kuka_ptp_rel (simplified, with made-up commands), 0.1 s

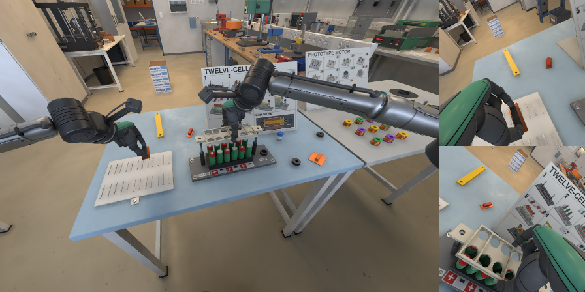R joints 98 27 -87 95 63 -69 52, 558 21 143, -1 1 -100, 93 36 -1, 42, tips 15 8 125, 15 85 126, 7 45 63, -10 43 56, -22 42 51. L joints 91 85 -86 129 54 -67 84, 481 290 114, 12 -22 -97, -89 -45 -1, 21, tips 15 -22 124, 15 -71 125, 7 -45 63, -10 -43 56, -22 -42 51. Torso joints 242. Base. Head 6 35. Camera 144 9 450, 74 8 -67, 10 -99 -1

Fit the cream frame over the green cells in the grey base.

R: PTP_REL {A1 -0.15, A2 0.06, A3 -0.11, A4 0.15, A5 -0.21, A6 0.12, A7 0.15}
R: GRIP(26.5)
L: GRIP(5.9)
